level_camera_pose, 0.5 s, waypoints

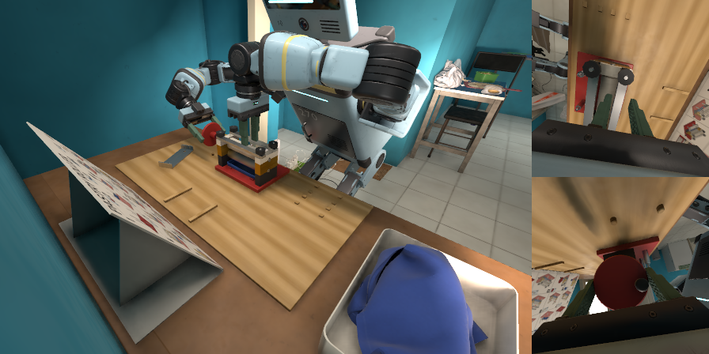R -181 366 813, 65 51 -56, 66 0 75, 85. L -40 305 652, 1 100 0, -66 0 -75, 30. Base. Camera 470, 1 55 83, 100 -2 0
R455592453565551444566500575085 L490576413501600500434500425030 B500500500

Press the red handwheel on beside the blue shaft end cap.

R457591451565551444566500575070 L490579413
